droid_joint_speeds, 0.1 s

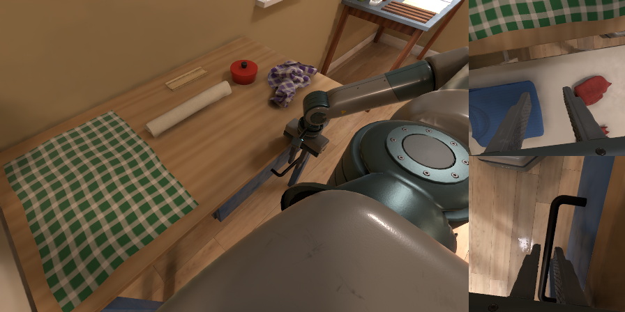R joints 86 98 -126 131 -117 61 -51, 276 -508 752, 0 0 -100, 100 1 0, 20. L joints 111 52 -109 101 -78 85 -44, 598 338 1019, 0 0 -100, -100 0 0, 50. Torso joints 690. Base. Head -43 54. Camera 107 -50 1405, 42 -40 -81, -68 -73 0

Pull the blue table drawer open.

[0.00, 0.00, -0.01, 0.03, -0.07, 0.00, 0.06, 0.84, 0.00, 0.00, 0.00, 0.00, 0.00, 0.00, 0.00, 0.61, 0.000, 0.000, 0.000, 0.00, 0.00, 0.00]
